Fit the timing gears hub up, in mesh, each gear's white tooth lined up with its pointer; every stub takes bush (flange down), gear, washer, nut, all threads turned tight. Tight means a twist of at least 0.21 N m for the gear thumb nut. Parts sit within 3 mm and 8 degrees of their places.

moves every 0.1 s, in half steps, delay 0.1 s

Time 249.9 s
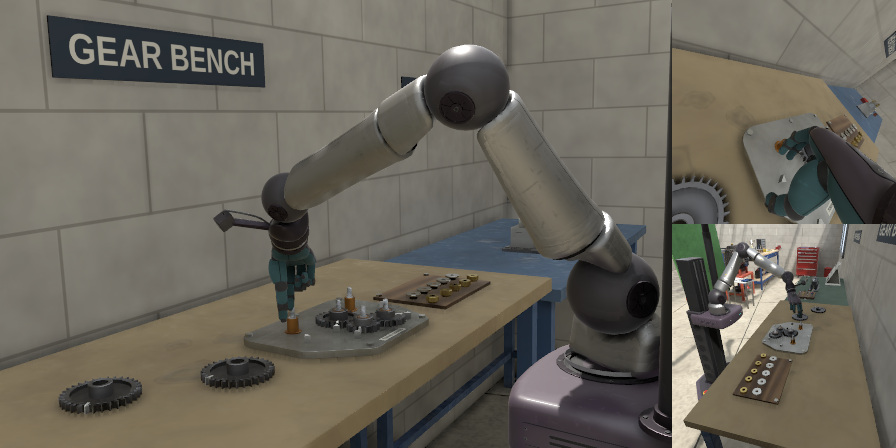C508 R472576534498600501496499600056t515511624i524582625m506582625r490540566l479539560e538489453

R435516409498456498500
R435518411498458498500
R444524424498470498500
R456530437500482500500
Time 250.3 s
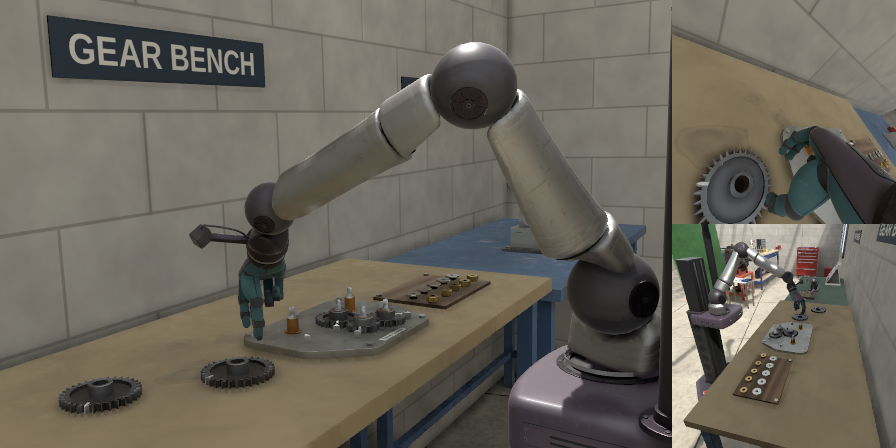C508 R461579519500600500471500596056t515511624i524582625m506582625r490540566l479539560e539488450

R471530459
R485526476
R495516491
R502508498
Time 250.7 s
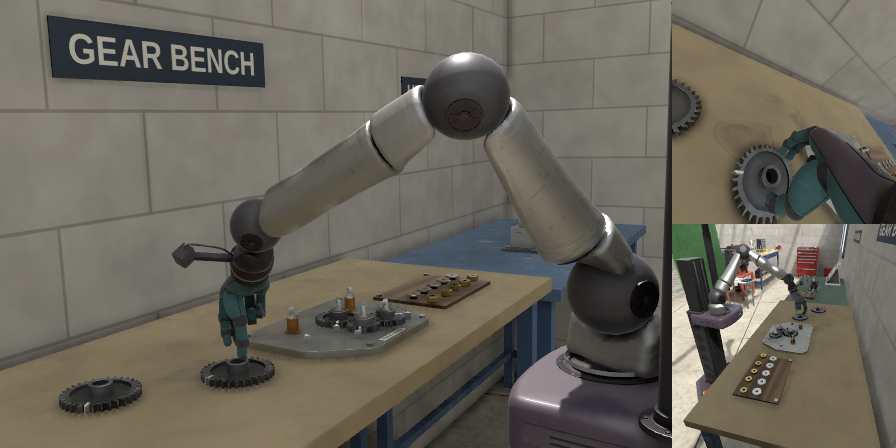C508 R456584512500600501466499594056t515511624i524582625m506582625r490540566l479539560e536491448

hold
hold
hold
R502512500t500505500i500495500m500495500
R502526500
